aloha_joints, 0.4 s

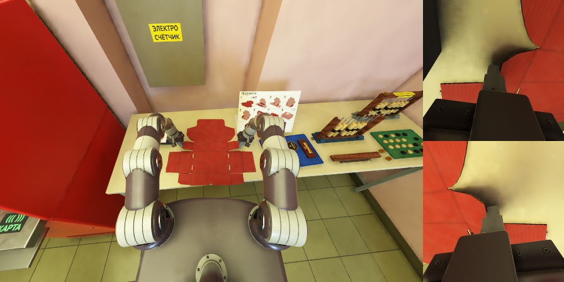R joints 7 72 12 57 20 41 -23, 568 -197 28, 1 23 -97, 1 -97 -23, 0. L joints 8 72 13 56 20 42 -23, 566 209 27, 0 -23 -97, 1 -97 23, 0. Torso joints 785. Base. Head 0 54. Camera 17 0 851, 58 0 -81, 0 -100 0
[0.139, 1.260, 0.228, 0.977, 0.341, 0.740, -0.394, 0.00, 0.117, 1.257, 0.215, 1.002, 0.354, 0.716, -0.398, 0.00, 0.785, 0.000, 0.000, 0.000, 0.001, 0.949]

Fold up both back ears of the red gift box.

[0.091, 1.157, 0.255, 1.044, 0.536, 0.798, -0.486, 0.00, 0.073, 1.162, 0.240, 1.061, 0.557, 0.779, -0.498, 0.00, 0.785, 0.000, 0.000, 0.000, 0.000, 0.949]
